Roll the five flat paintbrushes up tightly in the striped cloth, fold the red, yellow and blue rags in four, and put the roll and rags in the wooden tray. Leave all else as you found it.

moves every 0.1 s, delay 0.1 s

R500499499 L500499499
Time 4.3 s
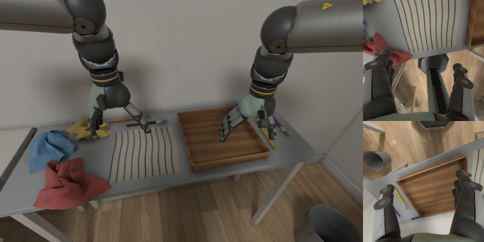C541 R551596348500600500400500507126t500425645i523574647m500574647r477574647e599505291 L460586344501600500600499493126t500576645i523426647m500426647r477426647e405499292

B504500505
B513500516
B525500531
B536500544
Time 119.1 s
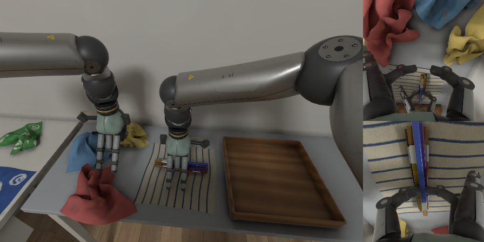C541 R499632345500600496492496400007t500485628i523592638m500510630r477592638e560530313 L452611349500600500508500600024t500522629i523399631m500480630r477398629e398521303

hold
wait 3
R501499499
R502499500
hold
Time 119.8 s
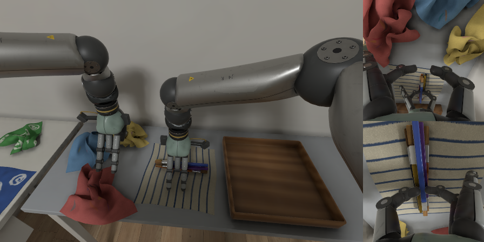C541 R499633345500600496492496400007t500485628i523590639m500510630r477592638e560530313 L452611349500600500508500600024t500522629i523399631m500480630r477398629e398521303

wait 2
Rt500501500m500497499
Rt500501500i500501500m500499500
Rt500499500m500501500
hold
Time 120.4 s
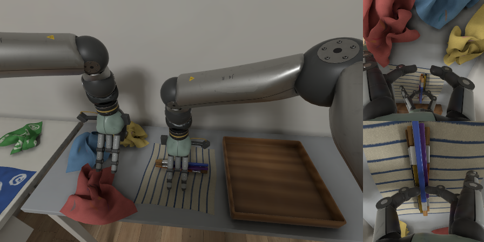C541 R499633345500600496492496400008t500485629i523590639m500511631r477592638e560530313 L452611349500600500508500600024t500522629i523399631m500480630r477398629e398521303

Rt500498499i500500501m500501499
Ri500498501m500501499
Rt500494500i500501500m500506500r500501500
Ri500506496m500507500r500505496
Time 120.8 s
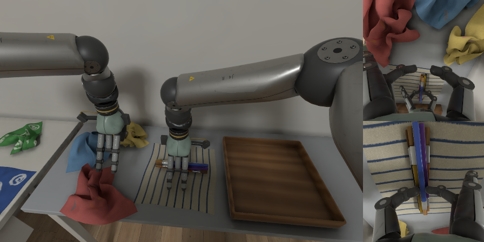C541 R499633345500600496492496400012t500483628i523588641m500512630r477592638e560530313 L452611349500600500508500600024t500522629i523399631m500480630r477398629e398521303

Rt500497501i500512491r500508494
hold
Ri500506495r500507494
Ri500505496r500504497
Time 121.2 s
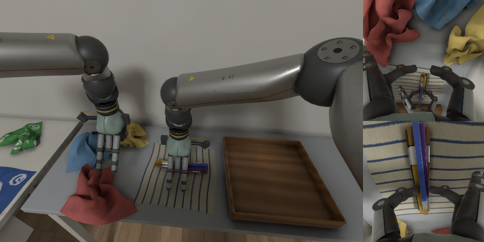C541 R499633345500600496492496400022t500479629i523598633m500518630r477597634e560530313 L452611349500600500508500600024t500522629i523399631m500480630r477398629e398521303

Rr500504496
Ri500503497r500504496
hold
hold
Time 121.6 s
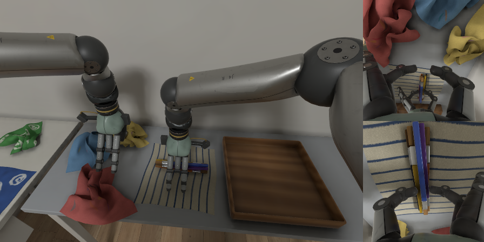C541 R499633345500600496492496400022t500479629i523602630m500519630r477601630e560530313 L452611349500600500508500600024t500522629i523399631m500480630r477398629e398521303

R501495499
R501490499
R503481499
R506474500
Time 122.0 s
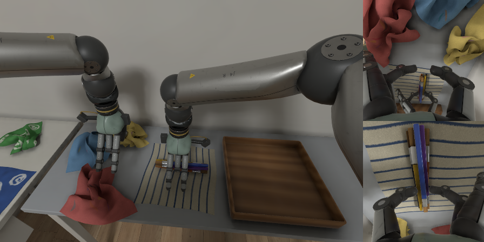C541 R500630345500600496492496400022t500479629i523603629m500519630r477602629e560529313 L452611349500600500508500600024t500522629i523399631m500480630r477398629e398521303

R516473505
R525476510501501500500
R528482511502501500500
R526486509502500500500
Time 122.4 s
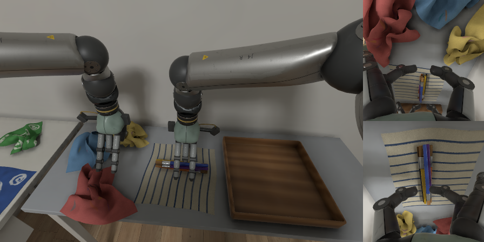C541 R507620349500600497492497400022t500479629i523603629m500519630r477602629e566523310 L452611349500600500508500600024t500522629i523399631m500480630r477398629e398521303

R519490506502500500500
R512494503
R506497501
hold
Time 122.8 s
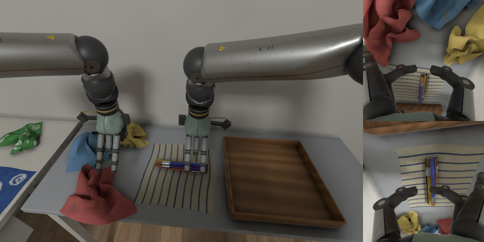C541 R514616352500600499492499400022t500479629i523603629m500519630r477602629e572520309 L451611349500600500508500600024t500522629i523399631m500480630r477398629e398521303

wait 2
Rt500498502i500499501m500502502r500499501
Rt500487511i500492506m500514511r500492506
Rt500470518i500482513m500534518r500482513
Rt500456515i500476515m500542514r500476515
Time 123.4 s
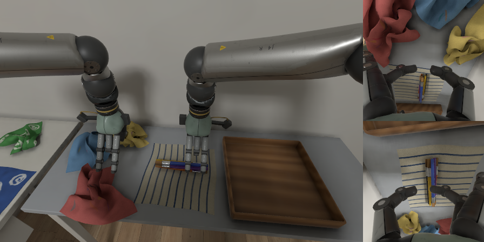C541 R514616352500600499492499400029t500476632i523601631m500523634r477600631e572520309 L452611349500600500508500600024t500522629i523399631m500480630r477398629e398521303

Rt500458506i500479512m500536505r500479512
Rt500474499
Rt500486497m500513498
Rt500494498
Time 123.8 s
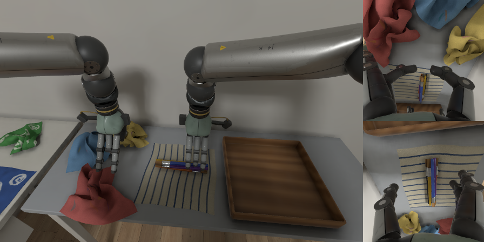C541 R514616352500600499492499400119t500431647i523576646m500567648r477576646e572520309 L452611349500600500508500600024t500522629i523399631m500480630r477398629e398521303

Ri500499500r500499500
Lt500502503i500499499m500498503r500501501
Lt500513512i500506505m500487512r500508506
Lt500530517i500515510m500467517r500518512
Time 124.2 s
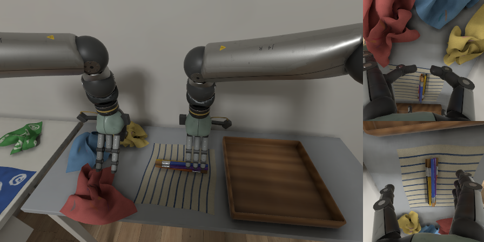C541 R514616352500600499492499400126t500425645i523574647m500574647r477574647e572520309 L452611349500600500508500600025t500522629i523399631m500480631r477398630e398521303

Lt500543514i500522513m500459513r500520513
Lt500541505i500516509m500465505r500520511
hold
Lt500514497i500500499m500488498
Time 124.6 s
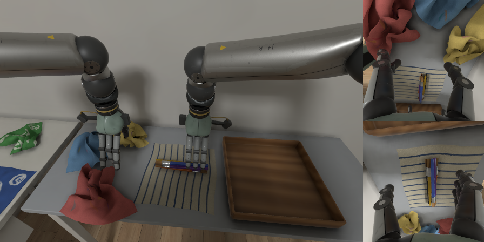C541 R514616352500600499492499400126t500424645i523574647m500574647r477574647e572520309 L452611349500600500508500600106t500562648i523423647m500438648r477418643e398521303

Lr500503501
Li500496497
Rt500503500i500496500m500496500r500496500 L502499499t500497500i500502498m500503500r500504500
R501500500t500507500i500493500m500493500r500493500 L503499500t500493500i500505498m500508500r500507500
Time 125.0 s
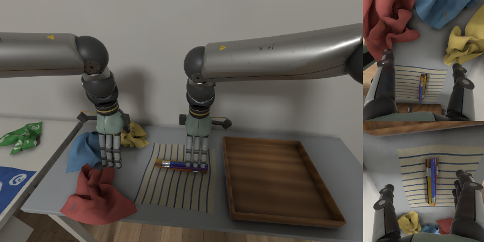C541 R514616352500600499492499400126t500424645i523574647m500574647r477574647e572520309 L452611349500600500508500600126t500575645i523428649m500427647r477426647e398521303

R502500501t500510500i500491500m500490500r500491500 L506500501t500490500i500509498m500511500r500509500
R502501501t500511500i500490500m500490500r500490500 L510501502t500490500i500506498m500511500r500510500
R503502502t500509500i500490500m500490500r500490500 L513501504t500491500i500507499m500510500r500510500
R504502502t500507500i500489500m500490500r500490500 L514501505t500493500i500508499m500510500r500510500
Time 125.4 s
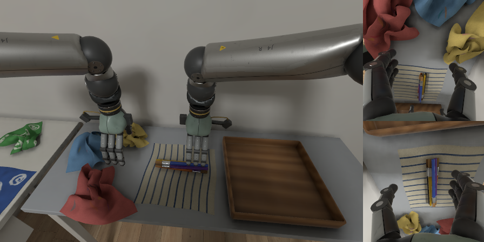C541 R514617352500600499492499400111t500434645i523563647m500563647r477563647e572520309 L454612350500600500509500600109t500565645i523437648m500439647r477437647e400521304

R503502502t500506500i500489500m500489500r500489500 L515501505t500494499i500510499m500511499r500511499
R503502502t500506500i500489500m500489500r500489500e497500500 L516501505t500494499i500510499m500511499r500511499
R503503502t500507499i500489500m500489500r500489500 L516501505t500493500i500510500m500511500r500511500e516499508
R504502503t500508499i500489500m500489500r500489500 L515501505t500492500i500511500m500511500r500511500e515499508
